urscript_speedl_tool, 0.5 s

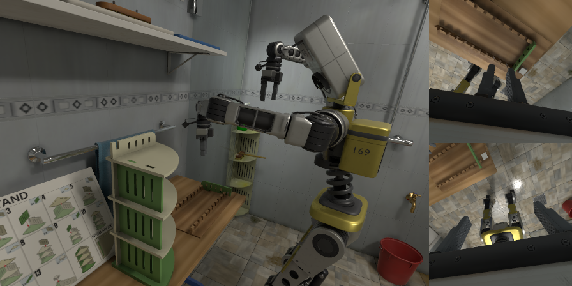R 257 81 1074, 0 100 0, 61 0 79, 110. L -21 351 1014, 8 99 -8, 15 7 99, 21. Base. Camera 602, 2 28 96, 100 -8 0

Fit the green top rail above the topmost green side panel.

speedl(in_tool([0.000, 0.000, 0.000, 0.00, 0.00, 0.00]), a=5) # right
rq_move(0) # right
speedl(in_tool([-0.051, 0.154, 0.206, -0.10, 0.16, 0.47]), a=5) # left
rq_move(206) # left
set_base([0.000, 0.000, 0.000])
